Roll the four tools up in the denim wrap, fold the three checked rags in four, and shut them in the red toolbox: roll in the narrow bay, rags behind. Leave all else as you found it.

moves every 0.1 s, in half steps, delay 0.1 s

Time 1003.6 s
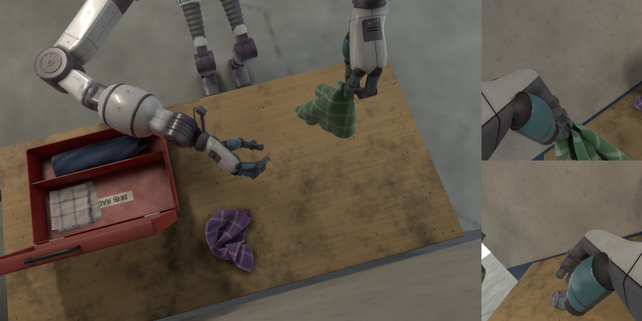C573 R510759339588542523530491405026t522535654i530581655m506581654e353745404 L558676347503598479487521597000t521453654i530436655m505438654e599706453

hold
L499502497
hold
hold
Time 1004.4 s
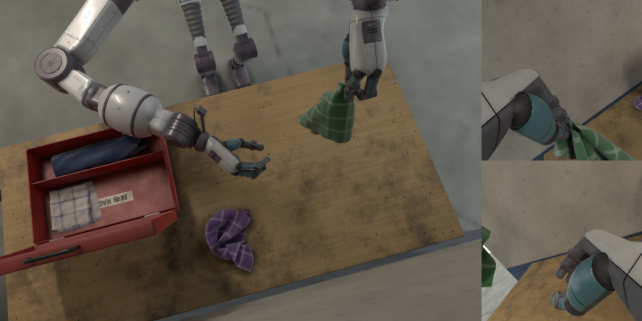C573 R510760339588542523530492405026t522535654i530581655m506581654e353745404 L558677346503598479487521597000t521453654i530436655m505438654e599707453

hold
hold
hold
hold
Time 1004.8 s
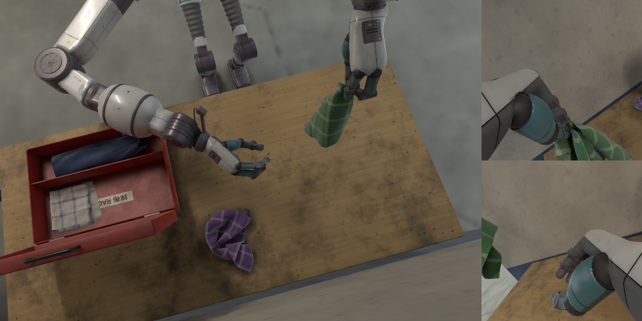C573 R510760339588542523530491405026t522535654i530581655m506581654e353745404 L558677346503598479487521597000t521453654i530436655m505438654e599707453

hold
hold
hold
hold
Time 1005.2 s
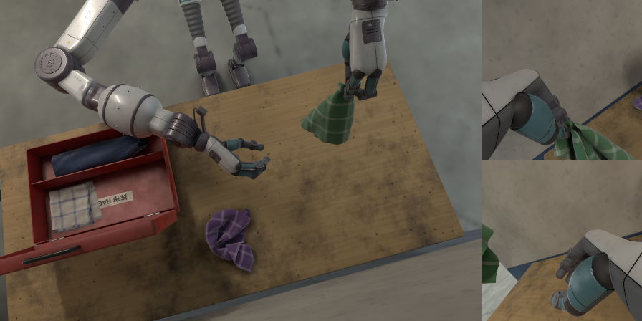C573 R510760339588542523530491405026t522535654i530581655m506581654e353745404 L558677346503598479487521597000t521453654i530436655m505438654e599707453

hold
hold
hold
hold
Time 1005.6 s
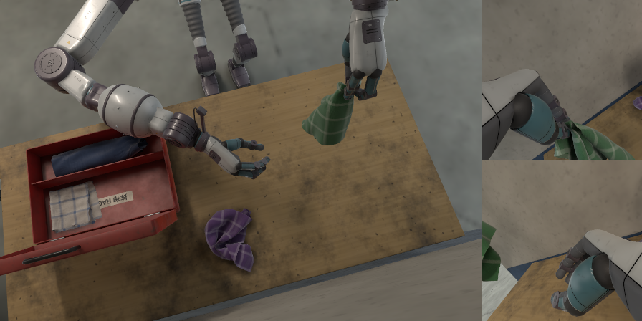C573 R510760339588542523530491405026t522535654i530581655m506581654e353745404 L558677346503598479487521597000t521453654i530436655m505438654e599707453

hold
hold
hold
hold
